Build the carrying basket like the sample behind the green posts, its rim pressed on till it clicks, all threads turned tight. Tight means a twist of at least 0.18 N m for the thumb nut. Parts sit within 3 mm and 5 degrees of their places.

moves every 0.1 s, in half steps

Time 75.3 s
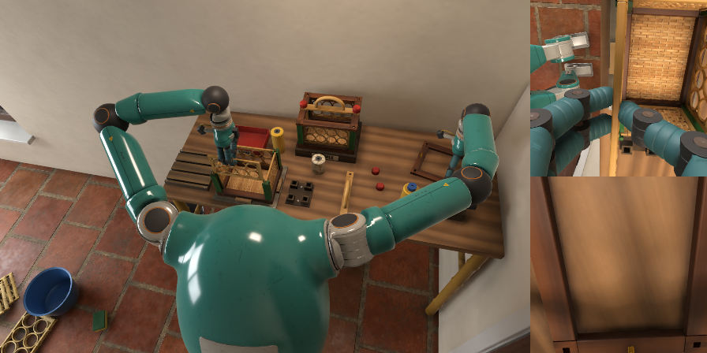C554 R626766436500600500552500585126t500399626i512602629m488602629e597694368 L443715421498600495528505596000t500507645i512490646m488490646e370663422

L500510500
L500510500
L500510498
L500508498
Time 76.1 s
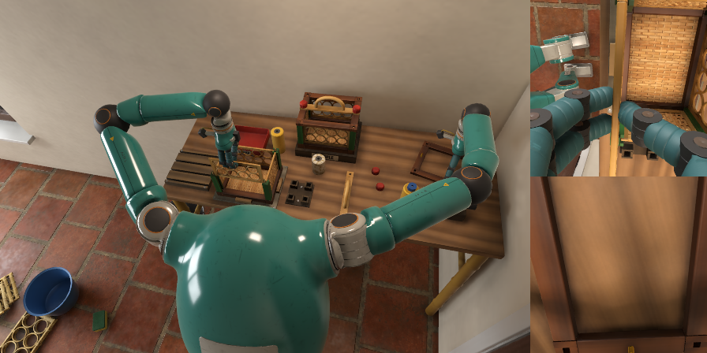C554 R626766436500600500552500585126t500399626i512602629m488602629e597694368 L443718421498600495528505596000t500507645i512490646m488490646e370664422

L500516500e500500500
L500532500
L500546500
L500554500
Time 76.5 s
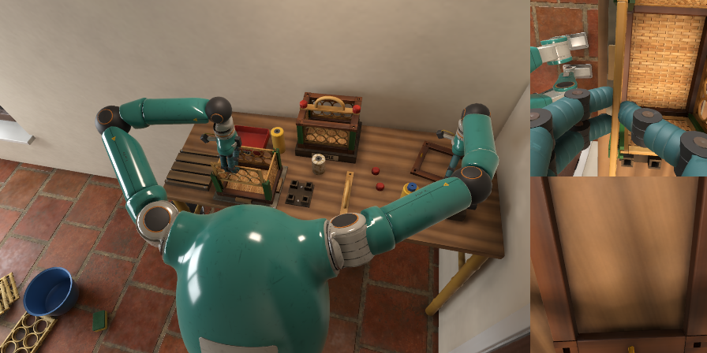C554 R626766436500600500552500585126t500399626i512602629m488602629e597694368 L443726421498600495528505596000t500507645i512490646m488490646e370666423

L500556500
L500556500
L500554500
L500548500
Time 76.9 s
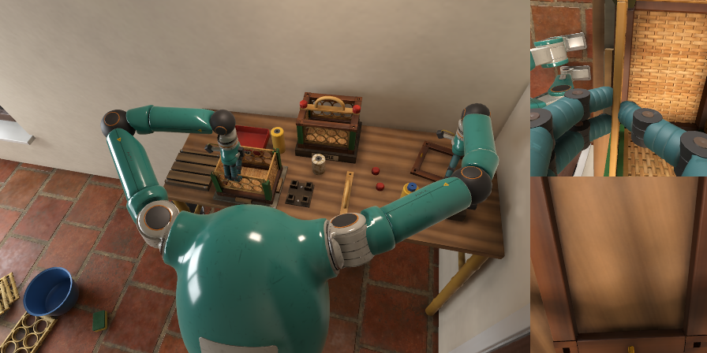C554 R626766436500600500552500585126t500399626i512602629m488602629e597694368 L443738421498600495528505596000t500507645i512490646m488490646e370672425

L500536500
L500522500
L500510500
L500502500500500502500
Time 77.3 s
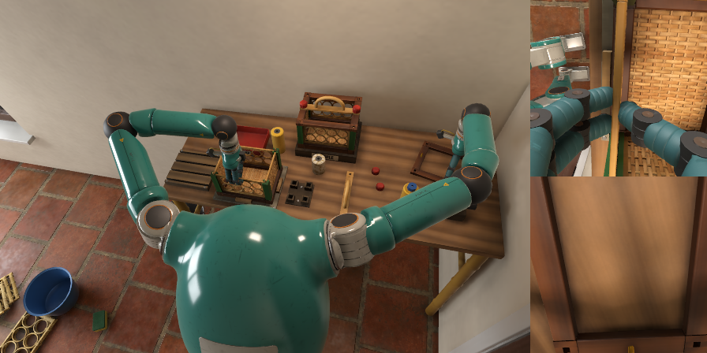C554 R626766436500600500552500585126t500399626i512602629m488602629e597694368 L443741421498600495528505596000t500507645i512490646m488490646e370675426

hold
hold
R494514511500498498500t500504504i500495503m500495503
R490528521500496498500t500505505i500494504m500494504
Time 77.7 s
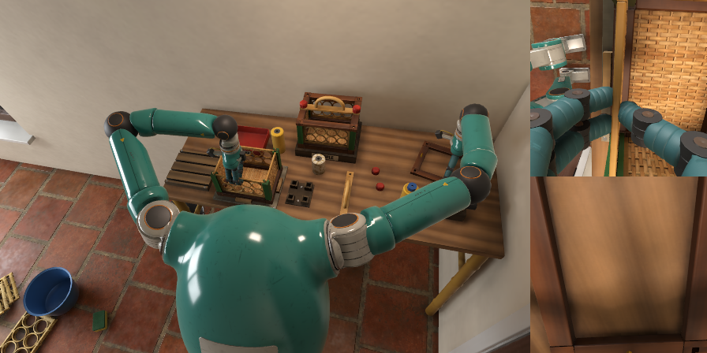C554 R625768438500600500551500586126t500401628i512599631m488599631e597695369 L443741421497600495528505596000t500507645i512490646m488490646e371675426

R493538517t500505505i500494504m500494504 Lt500482491i500517492m500516493
R497536508t500504504i500494503m500494503
R500524502t500504504i500495503m500495503
Rt500505504i500495503m500495503
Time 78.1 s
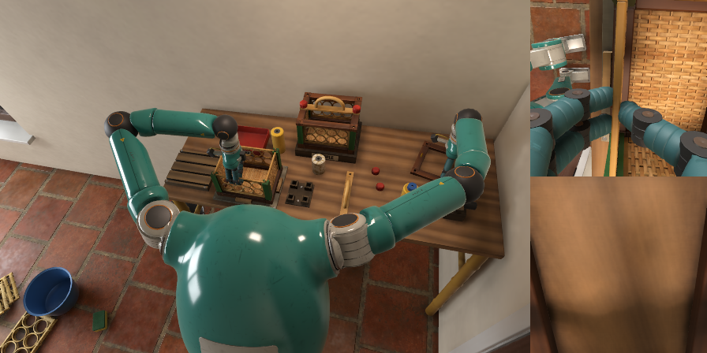C554 R624774439500600500551500586126t500406633i512592635m488592635e596699372 L443741421497600495528505596000t500507645i512490646m488490646e371675426

Rt500506504i500495503m500495503
Rt500506505i500494504m500494504
Ri500495504m500495504
Rt500499500i500501500m500499501
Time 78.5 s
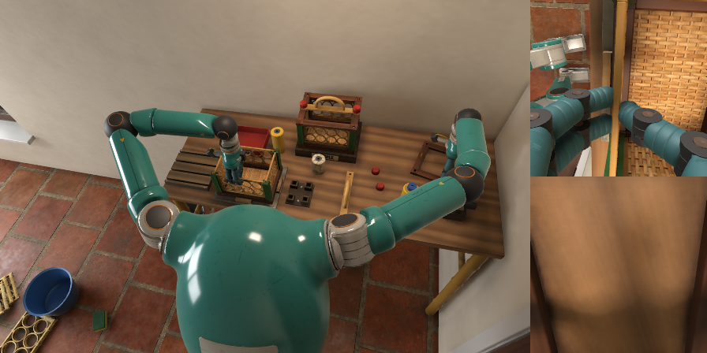C554 R624774440500600500551500586126t500411637i512588638m488588638e596699372 L443741421497600495528505596000t500507645i512490646m488490646e371675426

Rt500505502i500498501m500498501
Rt500509504i500494502m500495502
Rt500513506i500490504m500491504
hold
Ri500491505
hold
R500500500 Lt500486493i500513494m500512495
R500490500 L500500500t500495498i500504498m500504498
R500472498 L500498500t500501500i500499500m500499500
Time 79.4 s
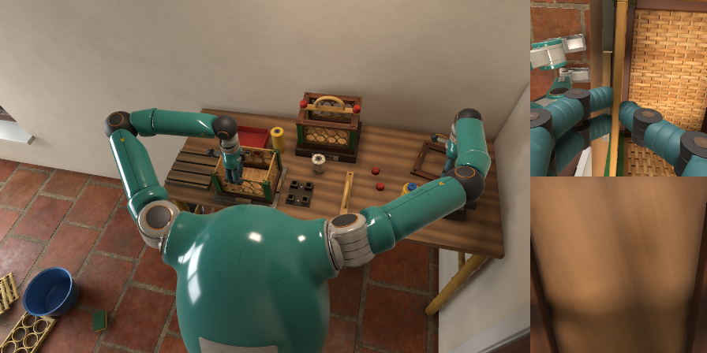C554 R624773439500600500551500586126t500413638i512587638m488587638e596698372 L443741421497600495528505596001t500507645i512490646m488490646e371675426

R498442500 Lt500502500i500498500m500498500
R494418497 L500498498t500503500i500497500m500497500
R483402493500500502500 L500496498t500504500i500496500m500496500
R471396489500498502500 L500492500t500513500i500490500m500490500
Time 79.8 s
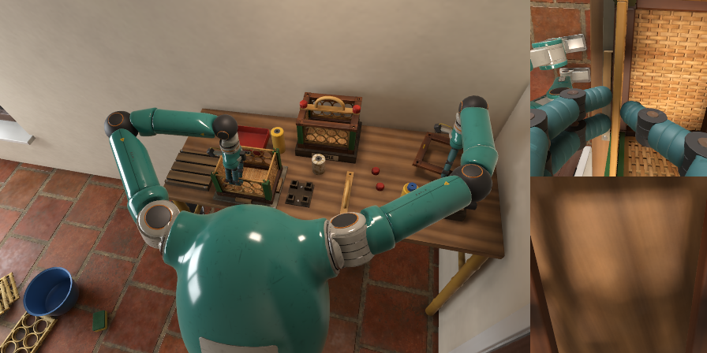C554 R623757439500600500551500586126t500413638i512587638m488587638e597691368 L443741421497600495528506596008t500511645i512486646m488486646e371675426

R456400486500496500500 L498478502i500493500m500493500e499480494
R440406484500494500500 L491460505i500495500
R426420483500494502500 L471444515
R415430486500494502500 L447436528m500499500
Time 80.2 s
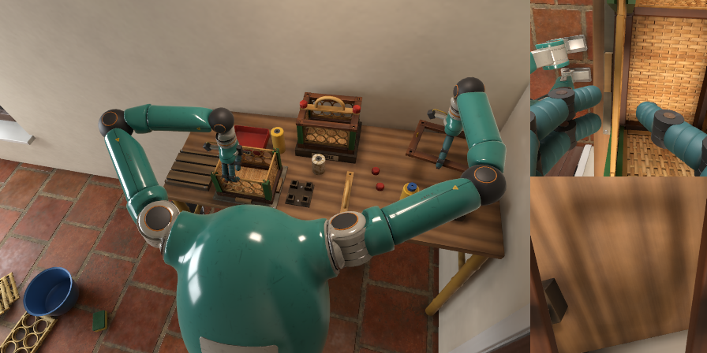C554 R611737435500600500547499588126t500413638i512587638m488587638e598683361 L441733423497600495528505596026t500522645i512479647m488479646e368670424

R405444488500494500500 L427444538502500498500
R398452489500494500500e498476489 L417456545
R396462491500494502500 L411466548
R393468494500494502500 L409472549502502500500
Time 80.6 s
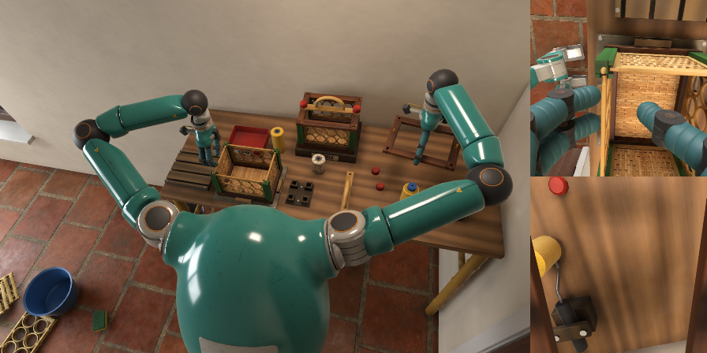C554 R589726433501600501543499590126t500413638i512587638m488587638e598678358 L424723432498600496528504596027t500523645i512479647m488479646e353668413

R391478496498496502500 L409480549
R389478499500496502500 L408482551504500499500
R391484500500494502500 L408486551
R388488501500494500500e484500546 L407490549
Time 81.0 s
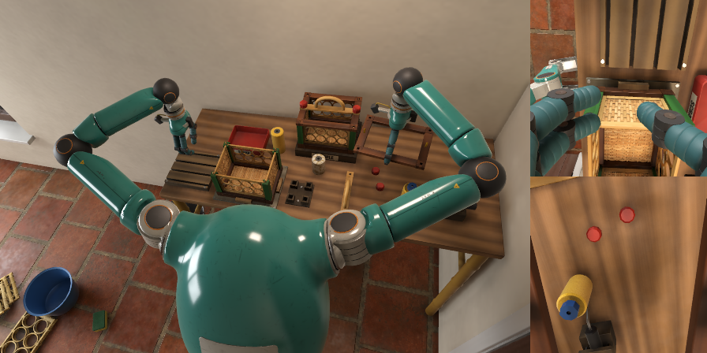C554 R565722432500600501540499592126t500413638i512587638m488587638e596678364 L404719442500600498528502596027t500523645i512479647m488479646e343670402

R388492501498496500500 L409494548502500500500e475502465
R388492503500496502500 L415496547504500501500e481498470
R388494505500496502500 L435496538
R388498505500496502500 L456500523
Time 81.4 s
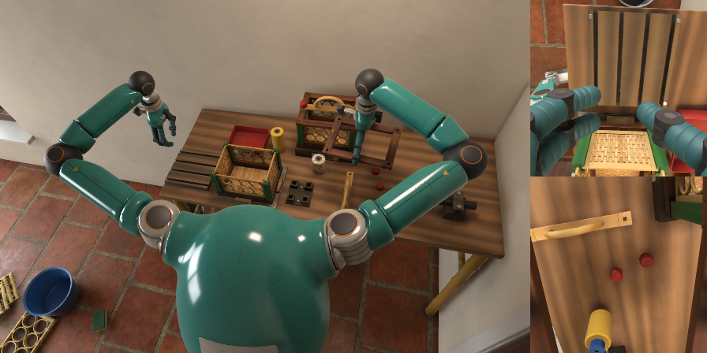C554 R541720432500600500537500593126t500413638i512587638m488587638e591678378 L387717452500600499528501596027t500523645i512479647m488479646e339670396

R387500507500494500500m500491504 L478500512
R389502508
R389502508500496502500 L500500500
R389504508500496502500
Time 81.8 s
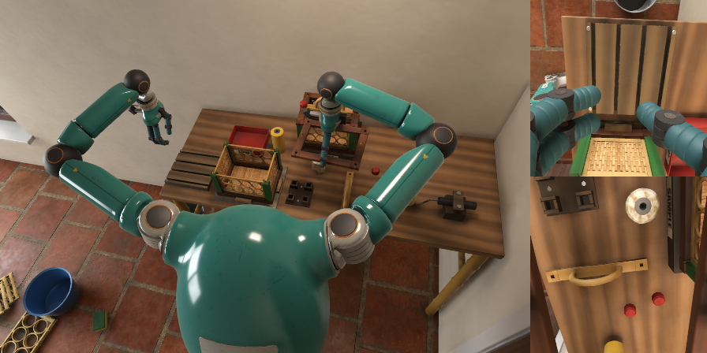C554 R517720433500600500534500594126t500413638i512587638m488587638e579680395 L384717454500600499529501596027t500523645i512479647m488479646e339671396

R389506508500496500500
R387506509e421494562
R389508510500496502500
R389510510502496502500
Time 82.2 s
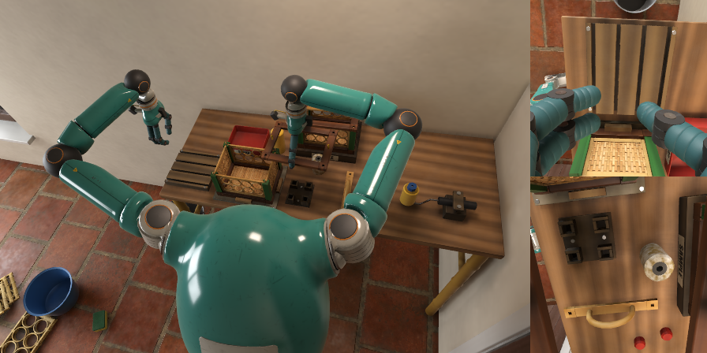C554 R493722435500600500532500595126t500413638i512587638m488587638e561679409 L384717454500600499528501596027t500523645i512479647m488479646e339671396

R389512510502496500500
R389514512
R390518512500496500500
R391520510
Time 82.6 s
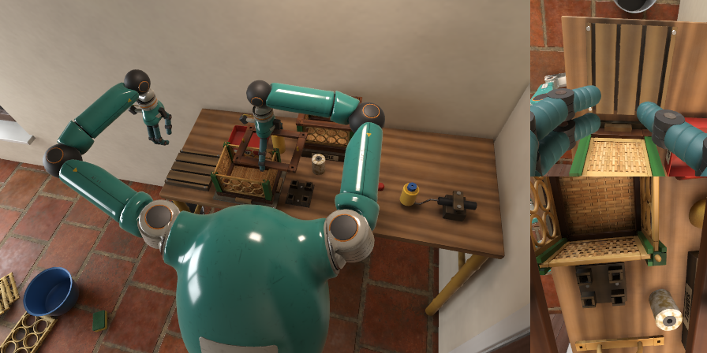C554 R469725437501600500529500596126t500413638i512587638m488587638e540680417 L384717454500600499528501596027t500523645i512479647m488479646e339671396

R395526511502496502500e406506517
R405530510e413506510
R434536507
R465536504
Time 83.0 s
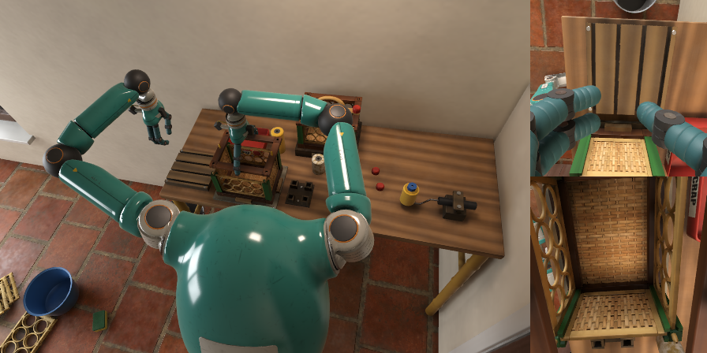C554 R449732439500600500527500596126t500413638i512587638m488587638e521682420 L384717453500600499528501596027t500523645i512479647m488479646e339671396

R489522502
hold
hold
hold
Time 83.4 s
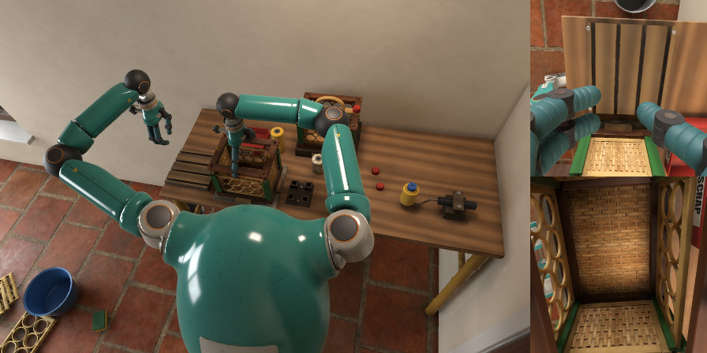C554 R447735439500600500528500596126t500413638i512587638m488587638e520684420 L384717453500600499528501596027t500523645i512479647m488479646e339671396

R500500500
R499502496500498500500
R499502492
R500502488500498502500
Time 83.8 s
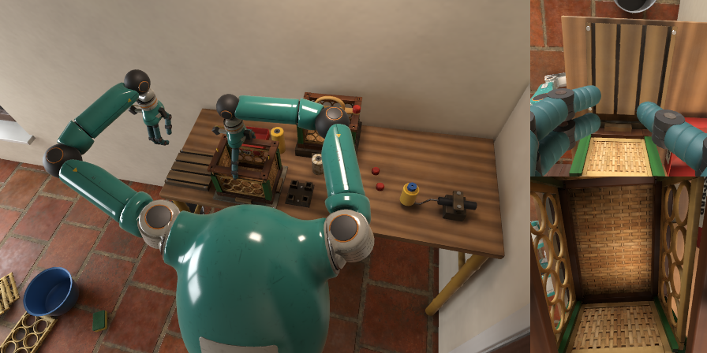C554 R447735438500600500527500596126t500413638i512587638m488587638e520684420 L384717453500600499528501596027t500523645i512479647m488479646e339671396

R502502490
R501506494
R498508500t500510505m500490505
R498510500
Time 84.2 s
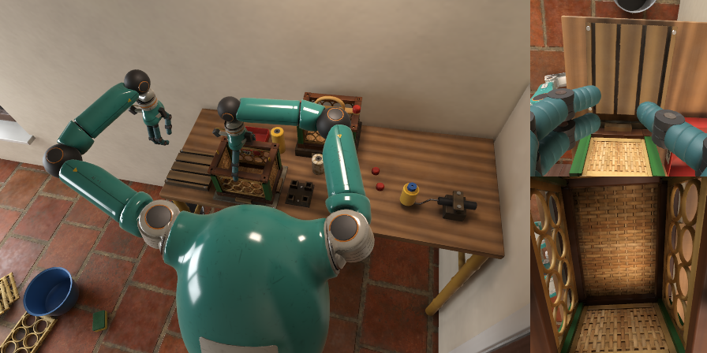C554 R447737437499600500526500596126t500413638i512587638m488587638e521685420 L384717453500600499528501596027t500523645i512479647m488479646e339671396

R500510500
R502510500
R500510500
R500510500
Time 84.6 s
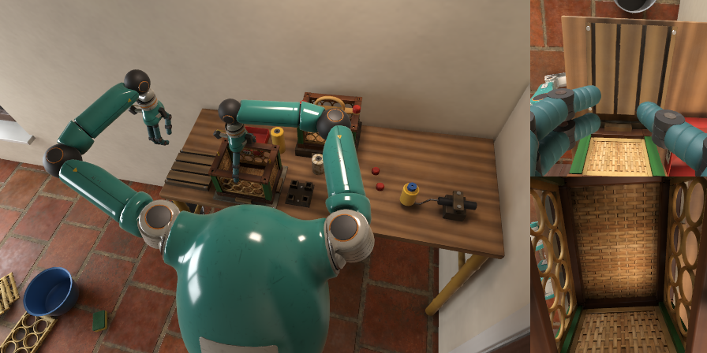C554 R447739437499600500526500597126t500413637i512587638m488586638e521687421 L384717453500600499528501596027t500523645i512479647m488479646e339671396

R500508500
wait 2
Rt500506503i500495502m500494503
Rt500501501i500499501m500499501
Rt500499499i500501499m500501499
R500500500t500498498i500503498m500503498
R500498500t500497497i500504497m500504497
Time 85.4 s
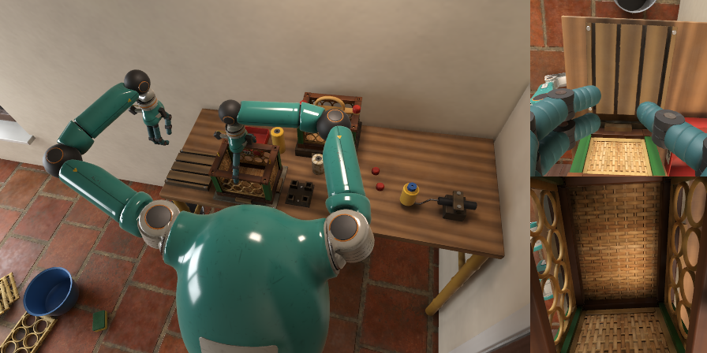C554 R447740437499600500526500596126t500410635i512589637m488589637e521687421 L384718453500600499528501596027t500523645i512479647m488479646e339671396

R500494500t500494495i500507496m500507496
R500482500i500506496
R500472500t500496497m500504498
R500470500498500498500i500502499m500502499
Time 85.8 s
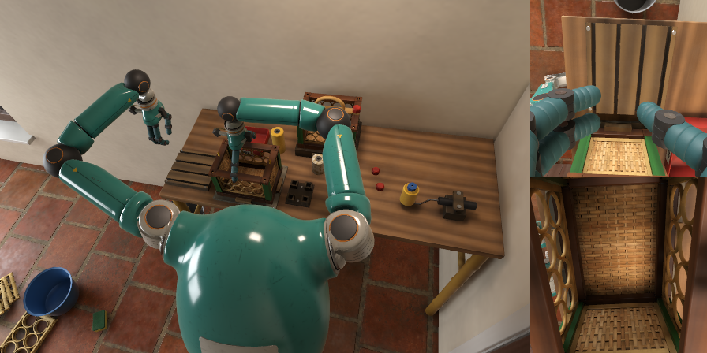C554 R447735437499600500526500596126t500404631i512595633m488595633e521685420 L384717453500600499528501596027t500523645i512479647m488479646e339671396

R500474498
R498486498500500498500t500499499m500501499
R500496500
hold
hold
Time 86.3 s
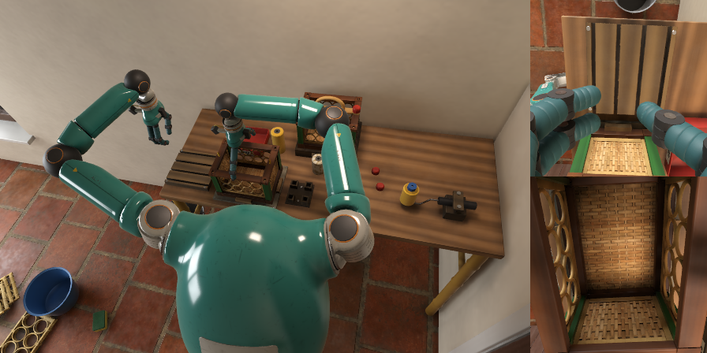C554 R447733437500600500526500596126t500403630i512596633m488596633e520683420 L384717453500600499528501596027t500523645i512479647m488479646e339671396

Rt500507506i500492505m500491506
Rt500510509i500488508m500488509
Rt500511509m500489508
Rt500512508i500489507m500488507
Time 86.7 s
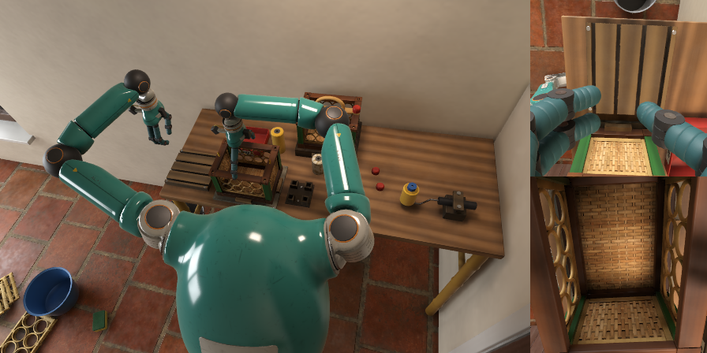C554 R447733437500600500526500596126t500413639i512585640m488585641e520683420 L384717453500600499528501596027t500523645i512479647m488479646e339671396

Rt500514508i500487508m500485507
Rt500512506i500487506m500486505
Rt500509503i500488503m500490503
Rt500507501i500495501
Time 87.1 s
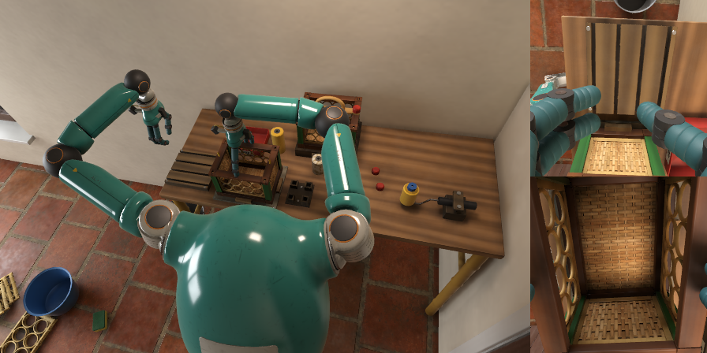C554 R447733437500600500526500596125t500428646i512570647m488570647e520683420 L384717453500600499528501596027t500523645i512479647m488479646e339671396

Rt500501500
Rt500497499i500497501m500495501
Rt500499500i500497500m500499500
Rt500503501i500498500m500498500
Rt500510502i500495501m500495501
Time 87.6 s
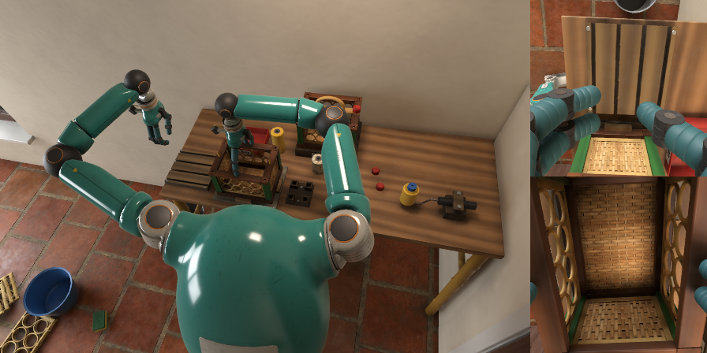C554 R447733437500600500526500596121t500429646i512567647m488566647e520683420 L384717453500600499528501596027t500523645i512479647m488479646e339671396

Rt500502500i500499500m500499500
R500502500i500501499m500503499
R500504500500502500500t500497499m500504499
R500508500
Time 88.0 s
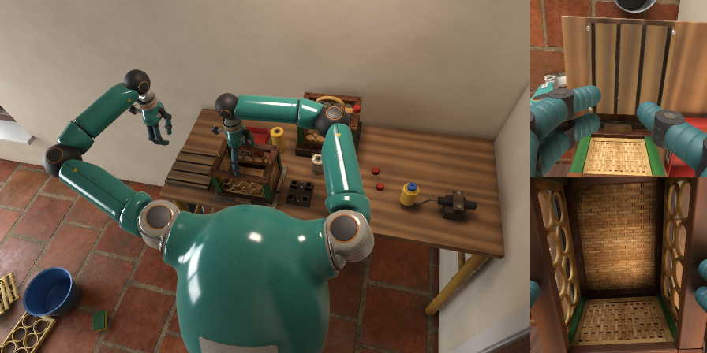C554 R447733437500600500527500596120t500431646i512567646m488567647e520683420 L384717453500600499528501596027t500523645i512479647m488479646e339671396

R500510500i500501500
R500512500
R500512500
R500514498
R500518498t500501500
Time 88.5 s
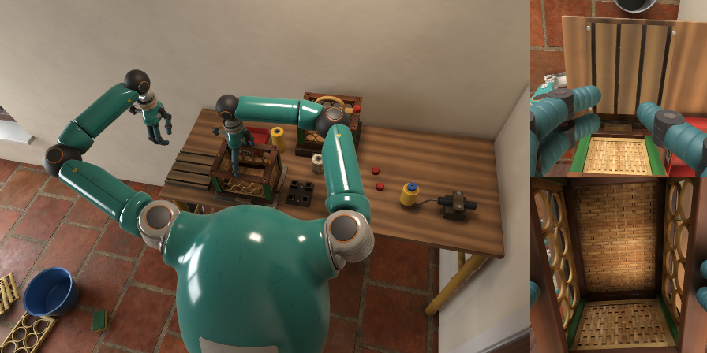C554 R447735437500600500527500596121t500430645i512568646m488568646e520685420 L384717453500600500528501596027t500523645i512479647m488479646e339671396

R502524500
R502528500
R500500502500500500500
Ri500499501
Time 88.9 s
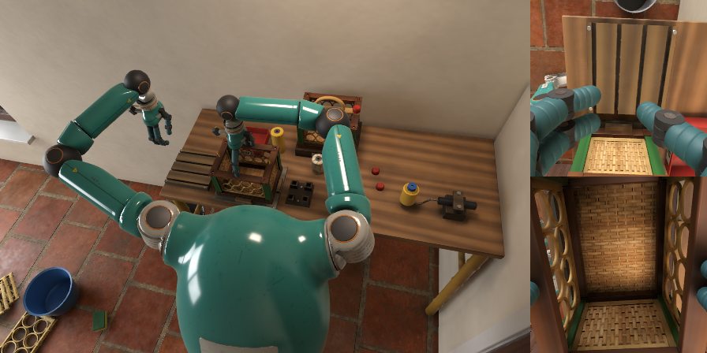C554 R447735436500600500527500596121t500431645i512568646m488568646e521685420 L384718453500600499528501596027t500523645i512479647m488479646e339671396

R500500500
R500500498
hold
hold
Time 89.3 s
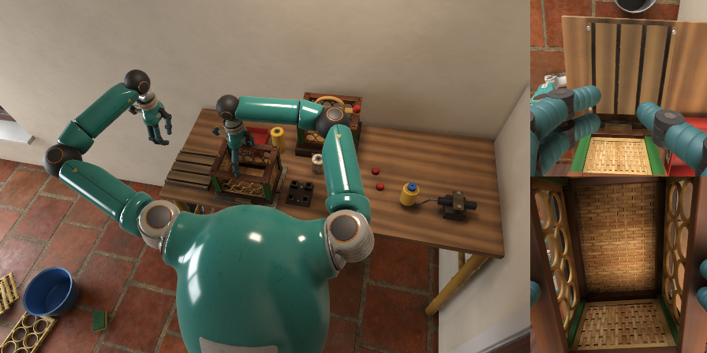C554 R447735437500600500527500596120t500431645i512568647m488568646e521685420 L384717453500600499528501596027t500523645i512479647m488479646e339671396

R500484500
R500468498
R500474500
R500490500
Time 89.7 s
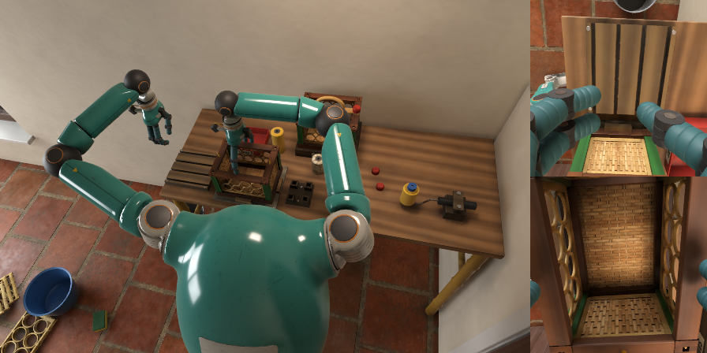C554 R447730436500600500527500596120t500431645i512568647m488568646e520682420 L384717453500600500528501596027t500523645i512479647m488479646e339671396

Ri500500499
R500500500
R502498498t500504500i500497499m500495500
R515490496500492498500t500512500i500489500m500487500
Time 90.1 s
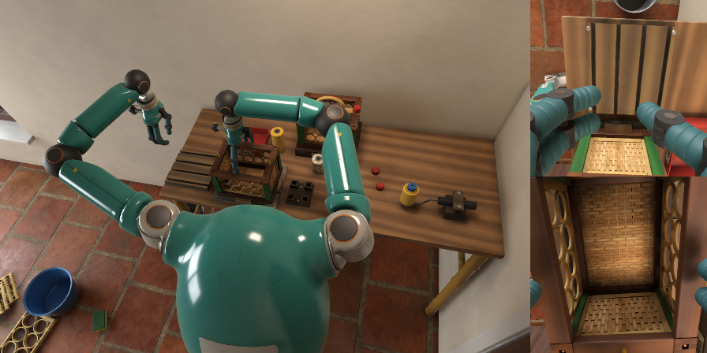C554 R448730436500600500527500596114t500434646i512565646m488565647e521682420 L384717453500600499528501596027t500523645i512479647m488479646e339671396

R534480492500482498500i500487500m500488500
R564478482498466500500t500508500i500487500m500488500
R587480476498454500500t500505500i500488500m500488500
R600486474498448500500t500504500i500487500m500488500e596486482
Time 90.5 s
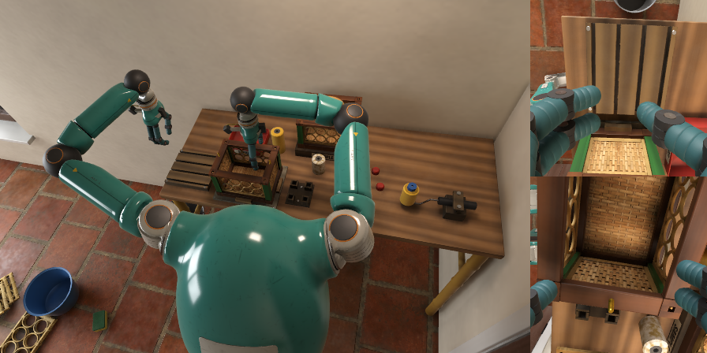C554 R463725432500600500499500600087t500445646i512549646m488549646e533682419 L384717454500600499528501596027t500523645i512479647m488479646e339671396

R602492473498446500500t500506500i500487500m500488500e604476471
R602498473498446500500t500508500i500488500m500488500e601490466
R602502473498446500500t500509500i500488500m500488500
R602506473498446500500t500509500i500488500m500488500
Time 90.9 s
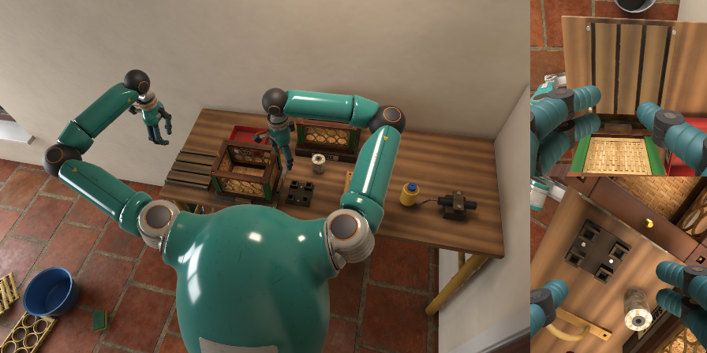C554 R485725427500600500460500592064t500454646i512534646m488535647e555680412 L384717453500600499528501596027t500523645i512479647m488479646e339670396

R602510473498446498500t500509500i500488500m500488500
R602514473498446498500t500510500i500495500m500495500
R600518472498446500500t500512500i500495500m500495500
R600526472498446500500t500512500m500496500
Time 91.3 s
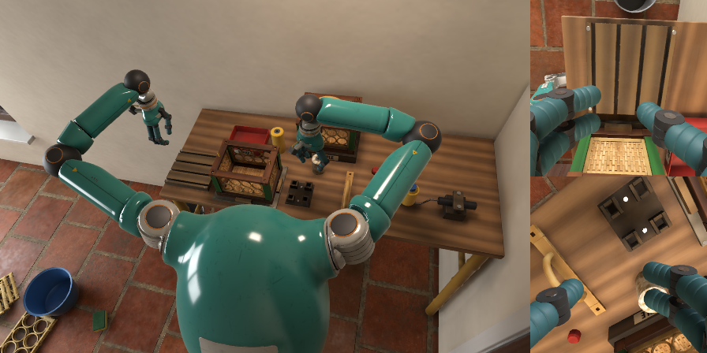C554 R507728421500600500427500569042t500467646i512525646m488526647e575684400 L384717453500600499528501596027t500523645i512479647m488479646e339670396

R598532474498448498500t500502500i500499500m500499500
R593540475500450498500t500504499i500495499m500495499
R589548476500452500500t500505499i500499500m500499500
R577562478498458500500t500505499i500498500m500498500e548508421
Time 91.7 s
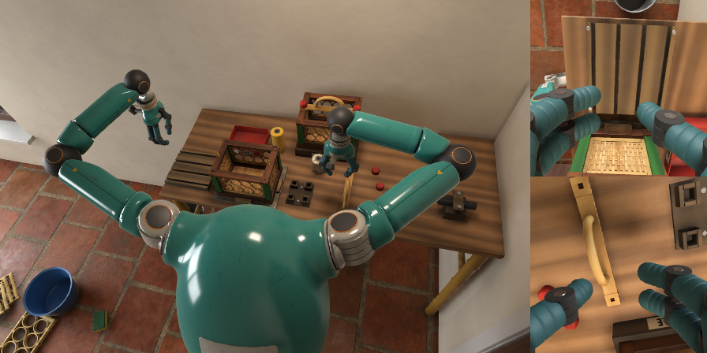C554 R527738416500600500408500539033t500473645i512522646m488523646e590687381 L384717453500600499528501596027t500523645i512479647m488479646e339670396

R560570484498468498500t500509498i500495499m500495499e535514439
R534564492500480498500t500501500i500500501m500499500e520522465
R512546498500492500500t500500501i500502501m500502501
R502526500m500503501
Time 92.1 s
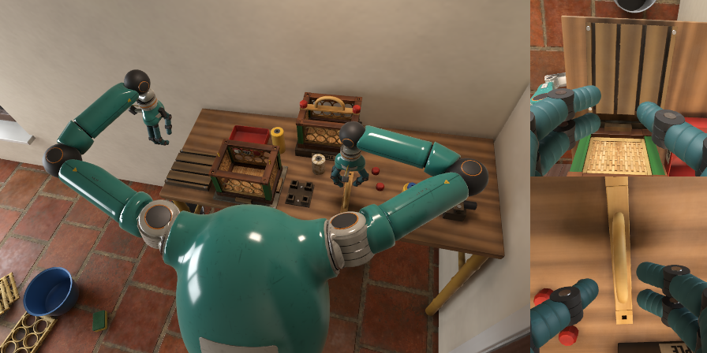C554 R533750414500600500404500527030t500476645i512522647m488522647e595691372 L384717453500600499528501596027t500523645i512479647m488479646e339670396

Ri500502500
hold
hold
R499516504500498500500t500505500i500494500m500495500
R499532508i500495500
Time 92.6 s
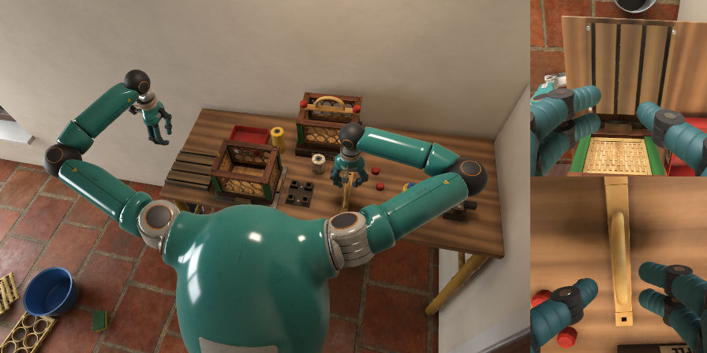C554 R533752414500600500404500526029t500477645i512522647m488522647e595692373 L384717453500600499528501596027t500523645i512479647m488479646e339670396

R501540506500498500500t500505500i500494500m500494500
R502536502t500505500i500494500m500494500
R500522500t500505500i500494500m500494500
Rt500505500i500494500m500494500
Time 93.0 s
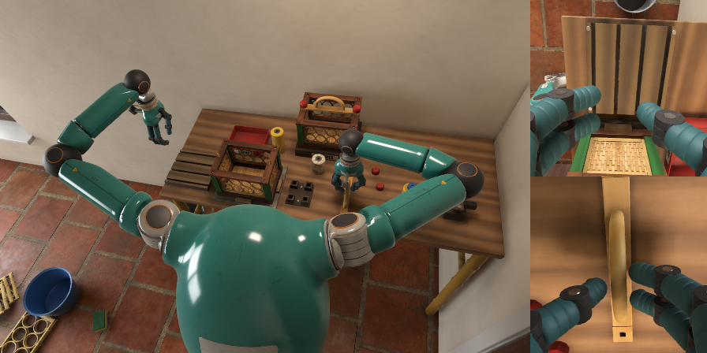C554 R533759415500600500403500525015t500483645i512515647m488515647e595696373 L384717453500600499528501596027t500523645i512479647m488479646e339670396

R500500500t500505500i500494500m500494500
Rt500505500i500494500m500494500
Rt500502499i500498499m500498499
Rt500505498i500496498m500496498
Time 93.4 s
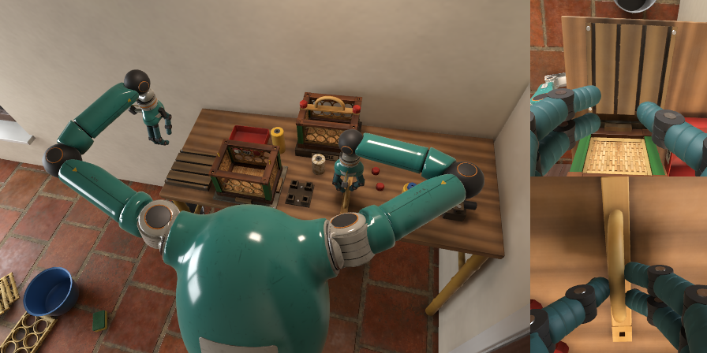C554 R533759415500600500403500526009t500486646i512512648m488511648e595695373 L384717453500600499528501596027t500523645i512479647m488479646e339670396

Rt500508496i500494497m500494497
Rt500509496i500493497
Rt500510496i500492497m500493497
hold
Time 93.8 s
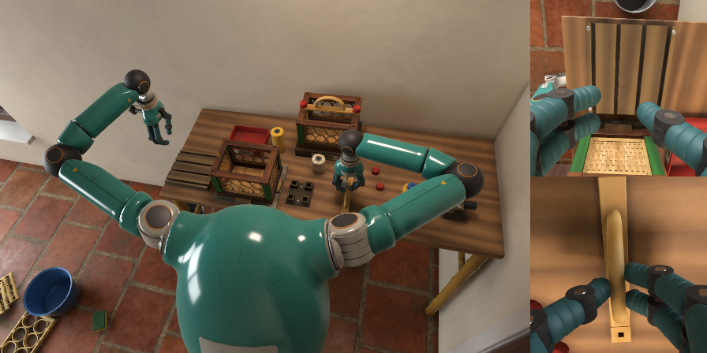C554 R533759415500600500403500526008t500487645i512511647m488511647e595696373 L384717453500600499528501596027t500523645i512479647m488479646e339670396

hold
R500488500
R498474500
R496452501
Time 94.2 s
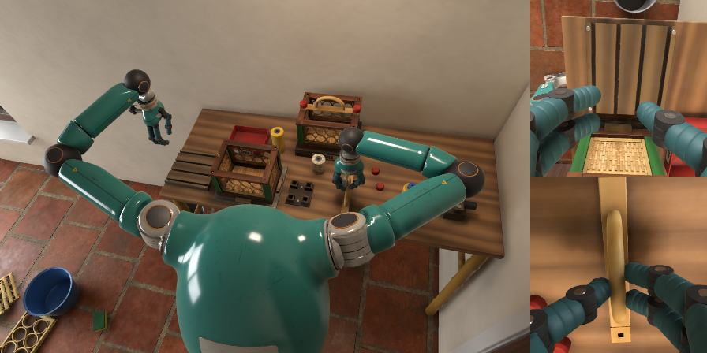C554 R533755415500600500403500526008t500487645i512511647m488511647e595694373 L384717453500600499528501596027t500523645i512479647m488479646e339670396

R491432503500496500500
R481414505500490500500
R466408508500482500500
R449410514500474500500
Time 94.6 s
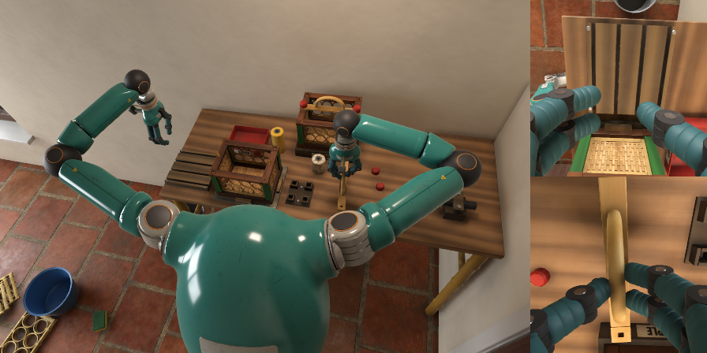C554 R528737416500600501401500516008t500487645i512511647m488511647e593689377 L384717453500600499528501596027t500523645i512479647m488479646e339670396

R437418516500468502500e456474566
R428428518498462500500e445476576
R421436521498460500500e437460573
R415444522500456500500e432452566
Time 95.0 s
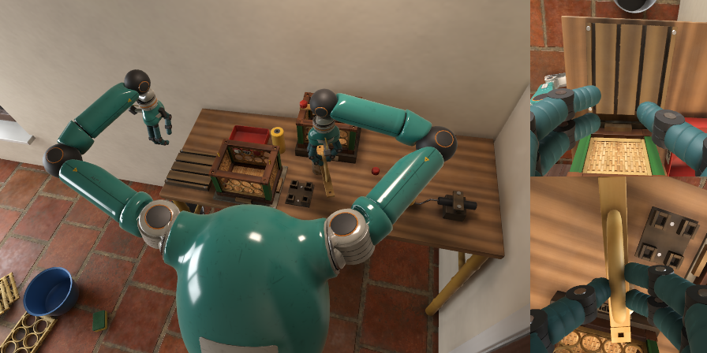C554 R512722420500600500401500487008t500487645i512511647m488511647e581683393 L384717454500600499528501596027t500523645i512479647m488479646e339671396

R411450524500454500500e427448559
R407460523500452502500e420448553
R404466526500450502500e419458549
R402474526500448500500e414478550
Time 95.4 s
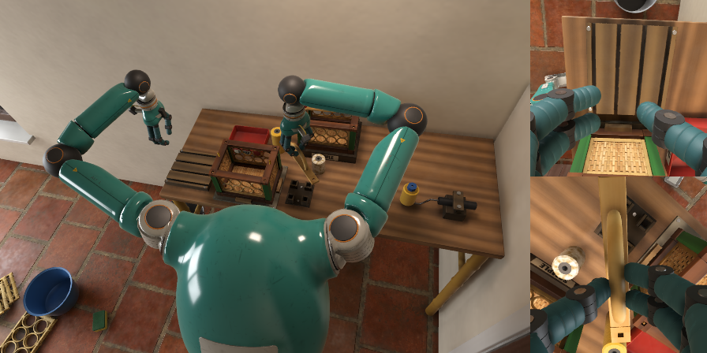C554 R491713425500600499412500452008t500487645i512511647m488511647e564672405 L384717453500600499528501596027t500523645i512479647m488479646e339671396

R402476526502448500500e412470540
R400486526502448500500e407474535
R400488526502448500500e408486531
R400500526500448500500e404502530
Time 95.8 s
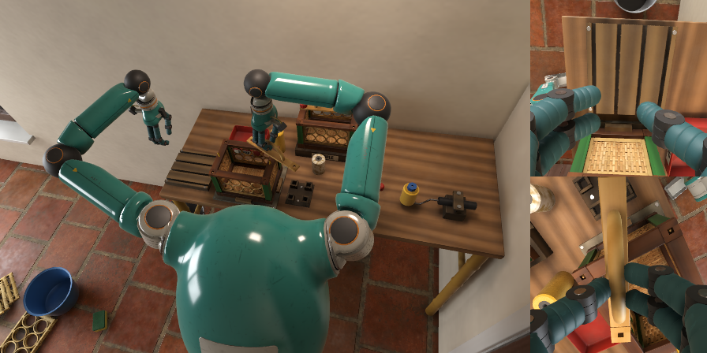C554 R470710431501600500437500422008t500487645i512511647m488511647e544668413 L384717453500600499528501596027t500523645i512479647m488479646e339671396

R400500526500448502500e403506524
R405510525500450502500e408514519
R413514522502454500500e411510511
R438524516502466500500e440512506
